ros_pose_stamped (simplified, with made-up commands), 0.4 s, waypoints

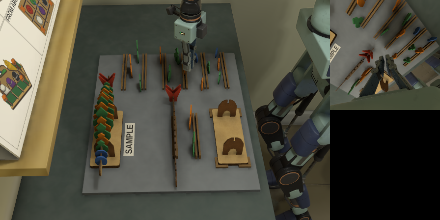R 489 26 135, 0 0 -100, -60 -80 0, 8. Base. Camera 672 1150 1097, -6 -69 -72, -99 10 -1
pose: {position: {x: 0.4891, y: 0.0257, z: 0.1349}, orientation: {x: -0.949, y: 0.314, z: 0.000, w: 0.000}}
gripper: {position: 0.0080}
base: {forward: 0.0000, left: 0.0000, turn_left: 0.000}

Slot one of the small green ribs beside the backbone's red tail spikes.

pose: {position: {x: 0.4476, y: -0.0215, z: 0.1316}, orientation: {x: -0.859, y: 0.511, z: -0.001, w: -0.001}}
gripper: {position: 0.0090}
